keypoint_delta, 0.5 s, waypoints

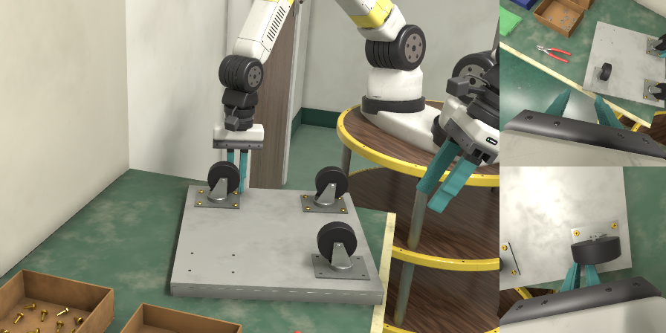R 1 606 1277, 0 100 -5, -100 0 -5, 13. L 323 427 905, -41 91 -1, -2 0 100, 56. Camera 655, 2 40 92, 100 -6 0

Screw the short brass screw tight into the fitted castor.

R499519500486500504514500496 L501500500
